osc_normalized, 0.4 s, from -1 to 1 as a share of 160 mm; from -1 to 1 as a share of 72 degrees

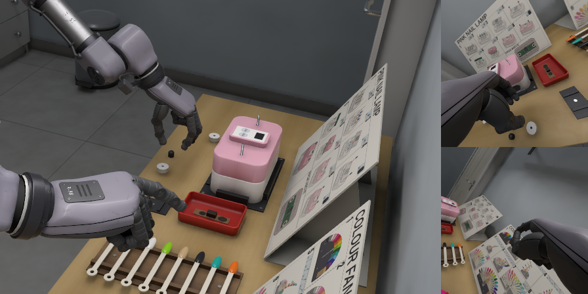R 329 -200 293, 35 33 -88, 64 60 48, 0, tips 32 78 95, 26 110 122, 5 41 64, -11 37 59, -27 36 54. L 178 330 90, 0 0 -100, -97 -22 0, 32, tips 15 -24 124, 23 -70 126, 5 -70 125, -11 -40 66, -27 -38 59. Base. Camera 539 -686 759, -21 82 -53, 95 30 10

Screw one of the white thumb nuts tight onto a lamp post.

[0.000, 0.000, 0.000, 0.000, 0.000, 0.000, 1.00, 0.000, 0.000, 0.000, 0.000, 0.000, 0.000, 0.000, 0.000, 0.000, 0.000, 0.000, 0.000, 0.000, 0.000, 0.000, -0.135, 0.017, -0.191, -0.001, -0.004, 0.204, 0.33, 0.000, 0.000, 0.000, 0.000, 0.000, 0.000, 0.000, 0.000, 0.000, 0.000, 0.000, 0.000, 0.000, 0.000, 0.000, 0.000, 0.000, 0.000]
